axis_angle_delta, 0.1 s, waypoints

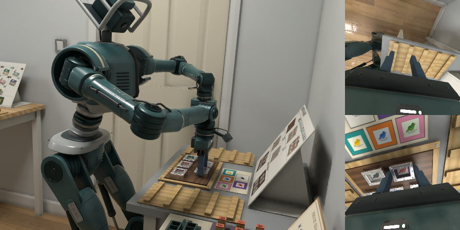R 439 -38 834, 0 0 -100, 0 -100 0, 56. L 358 296 906, 0 1 -100, 100 1 0, 43. Base. Camera 648 -1158 1282, -28 93 -22, 95 30 6

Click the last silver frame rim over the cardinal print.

right position: 0.0 0.0 -1.3; rotation: 0.80 -0.45 0.39 1.0; gripper: 4.7
left position: 0.0 0.0 0.0; rotation: -0.48 -0.36 -0.80 0.8
base: 0.1 0.0 0.0
